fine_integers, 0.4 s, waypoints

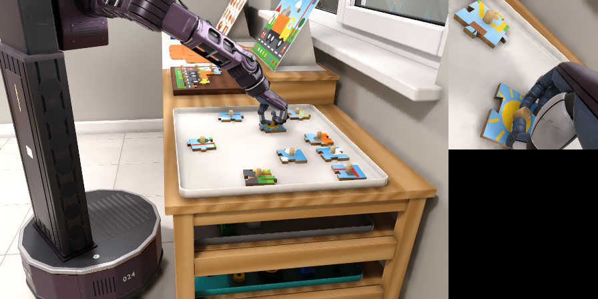R 306 -603 753, 0 0 -100, 75 -66 0, 3, tips 15 27 90, 16 48 91, 5 37 61, -8 34 54, -18 32 49. Base. Camera -492 -1239 1161, 63 65 -43, 73 -69 2
30643,-60303,75267,-28587,-12943,-56,317,1478,2670,8978,1560,4810,9090,547,3685,6054,-825,3360,5425,-1756,3246,4863,0,0,0

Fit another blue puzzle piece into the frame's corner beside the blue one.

31509,-58015,79522,-28211,-13744,-61,0,1461,3059,8885,1618,4493,8978,549,3686,5620,-823,3358,5147,-1730,3250,4545,-8,-10,-1
